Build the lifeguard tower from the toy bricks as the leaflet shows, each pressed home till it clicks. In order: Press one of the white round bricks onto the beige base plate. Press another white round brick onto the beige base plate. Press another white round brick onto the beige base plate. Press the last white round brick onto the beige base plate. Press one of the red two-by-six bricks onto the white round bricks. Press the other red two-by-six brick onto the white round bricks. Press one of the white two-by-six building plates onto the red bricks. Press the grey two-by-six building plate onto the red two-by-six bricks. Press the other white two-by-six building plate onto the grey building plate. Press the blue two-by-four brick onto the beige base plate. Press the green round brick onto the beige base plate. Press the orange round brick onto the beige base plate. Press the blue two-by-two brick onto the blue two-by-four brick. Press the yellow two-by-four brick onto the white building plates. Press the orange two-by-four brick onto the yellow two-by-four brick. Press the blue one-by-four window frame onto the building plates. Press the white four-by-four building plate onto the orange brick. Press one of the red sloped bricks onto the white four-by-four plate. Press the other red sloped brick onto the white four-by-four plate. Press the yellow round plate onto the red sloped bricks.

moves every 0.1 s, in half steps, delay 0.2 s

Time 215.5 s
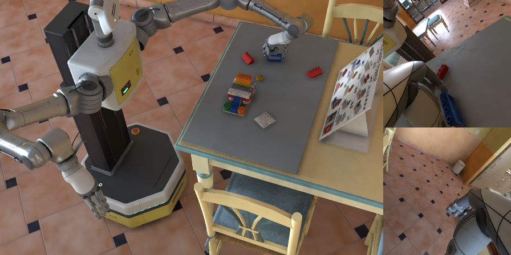C551 R400832448500600500564500423104t509490633i525612635m507613635r489613631e309805506 L571892666500600500599500484043t512491634i516409635m507453581r489457571e519823691

Lt500499500i500502500
Lt500488499i501512499m500500498r500500498
Lt501475497i502524497m500500496r500500497
Lt502467494i503532493r500500497
Lt502468494m500500497r500500497
L499492501t502467494i503531493m500500497r500500497
L499482501t502467494m500500497r500500497
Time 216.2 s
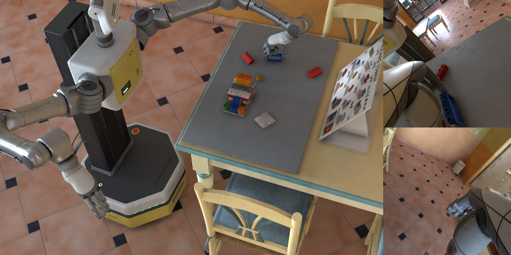C551 R400832448500600500564500423104t509490633i525612635m507613635r489613631e309805506 L571892666500600500599500484038t512487634i516414635m507453577r489457569e519823691

L499468501t502467494m500500497r500500497e500484492
L497458503t502467493m500500497r500499497e499478493
L497450503t502467493m500500497r500499497e499476493
L497448503t502467493m500500497r500499497e499474490
L499464501t502467494i504532493m500500497r500499498
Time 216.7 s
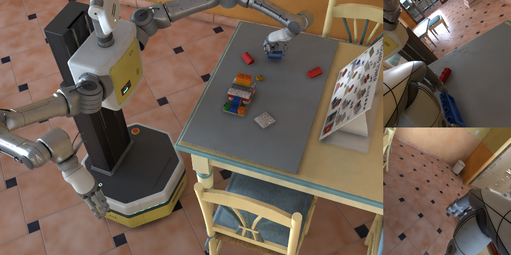C551 R400832448500600500564500423104t509490633i525612635m507613635r489613631e309805506 L571887666500600500599500484037t512487634i516414635m507453573r489456564e519819690

Lt502468494m500499497
Lt502467494r500498499
Lt502467493
L496498499t502467493
L479488479500502500500t502467494
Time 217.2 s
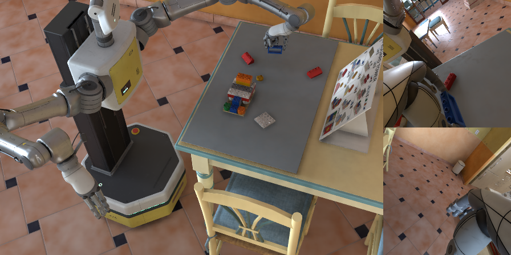C551 R400832448500600500564500423104t509490633i525612635m507613635r489613631e309805506 L571880666500600500599500484038t512487634i517414635m507452568r489454561e518815690

L461478455500506500500t502467494
L444470432499508501500t502467494e492468500
L435466421499510501500t502467493e492464491
L432464415499510501500t502467493e493466484
L431464414499512501500t502467493e494470477
